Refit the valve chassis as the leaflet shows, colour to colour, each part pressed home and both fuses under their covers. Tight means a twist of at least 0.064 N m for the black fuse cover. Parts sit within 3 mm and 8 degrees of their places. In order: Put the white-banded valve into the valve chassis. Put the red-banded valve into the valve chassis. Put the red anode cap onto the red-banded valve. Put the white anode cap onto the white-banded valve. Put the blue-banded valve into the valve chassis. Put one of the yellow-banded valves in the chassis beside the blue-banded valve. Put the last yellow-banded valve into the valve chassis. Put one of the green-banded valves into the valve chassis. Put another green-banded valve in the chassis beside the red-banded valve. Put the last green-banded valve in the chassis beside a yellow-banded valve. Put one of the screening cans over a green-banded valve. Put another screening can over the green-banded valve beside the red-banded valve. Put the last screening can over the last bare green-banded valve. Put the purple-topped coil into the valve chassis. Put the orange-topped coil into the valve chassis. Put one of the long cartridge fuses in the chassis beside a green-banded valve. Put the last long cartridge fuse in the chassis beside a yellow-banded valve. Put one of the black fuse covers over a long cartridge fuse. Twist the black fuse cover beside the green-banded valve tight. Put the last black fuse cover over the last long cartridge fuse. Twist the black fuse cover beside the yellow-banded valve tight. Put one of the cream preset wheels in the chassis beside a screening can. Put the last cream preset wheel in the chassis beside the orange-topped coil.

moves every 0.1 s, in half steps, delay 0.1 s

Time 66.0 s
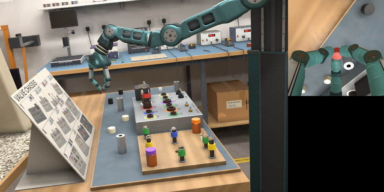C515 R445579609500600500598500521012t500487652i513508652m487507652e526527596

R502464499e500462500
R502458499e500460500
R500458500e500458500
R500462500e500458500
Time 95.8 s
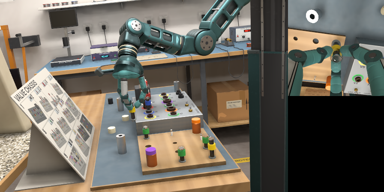C515 R484573511500600499529501596015t500485651i514508652m487507651e547533550

R549500589
R547502580
R538506570
R525510547
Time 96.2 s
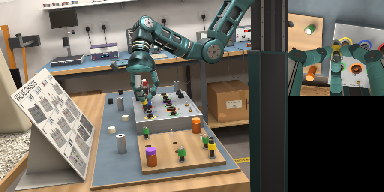C515 R494573529499600499530501595015t500485651i514508652m487507651e556543561

R513514526
R503510510
R500504503
hold
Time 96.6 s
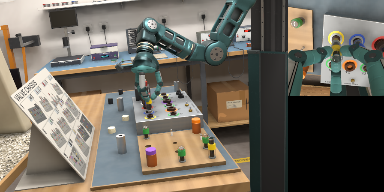C515 R496575535500600500530500595015t500485651i514508652m487507651e560546565

hold
R500504500
R499510498
R499516498
R500518500
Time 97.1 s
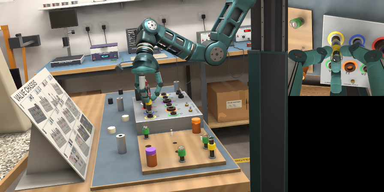C515 R496576535500600500530500595015t500485651i514508652m487507651e560546565

R500516500
R502518499
R503522500500500500500
R501526502
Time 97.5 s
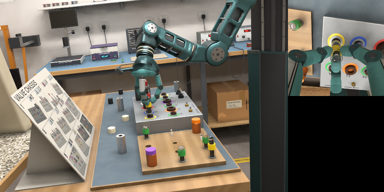C515 R496578534500600500530500595014t500485651i514508651m487507651e561546565

R500524500
R500520500
hold
hold
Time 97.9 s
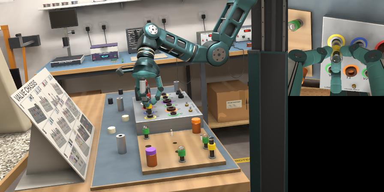C515 R496579534499600499530501595014t500485651i514508651m487507651e561547565

R500510500
R500500500t500513493i483490490m517490490
Rt500505498i494496497m506497497
R500500500t500499500i501500500m500500499
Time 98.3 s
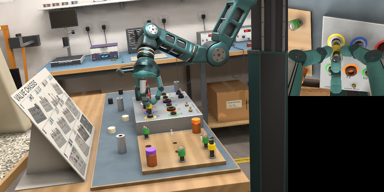C515 R496579535499600500530501595014t500485651i514508651m487507651e561547565

Rt500499500m499500500
Rt500498500i501501500m499501500
Rt500498500i501501500m499501500
Rt500497500i503502500m497502500
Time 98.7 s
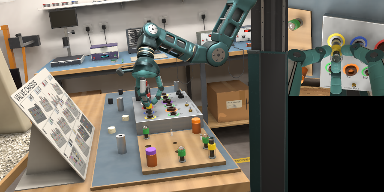C515 R496579535500600500530500595019t500482652i516509652m485509651e561547565

hold
Rt500498500i502501500m497502500
Rt500498500i501501500
R500496500t500498501m498501501
